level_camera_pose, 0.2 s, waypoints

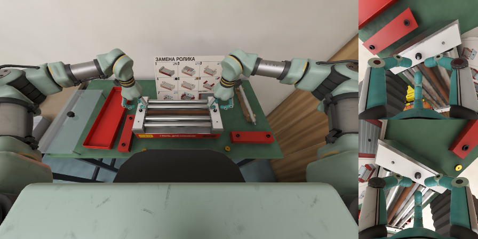R 198 490 394, 0 100 -1, -1 -1 -100, 29, tips 0 -23 132, 20 11 132, -19 11 133. L -213 490 395, 0 100 -1, 1 1 100, 29, tips 0 22 133, 19 -11 132, -19 -11 132. Base. Head 0 57. Camera 658, 0 84 54, 100 0 0
R550622348500600499499499400029t500500500i500500500m500500500 L447622349500600499501501600029t500500500i500500500m500500500 B500500500 E500500

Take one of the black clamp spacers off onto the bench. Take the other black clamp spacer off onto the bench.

R549623348500600500499500400029 L447623349500600500501500600029
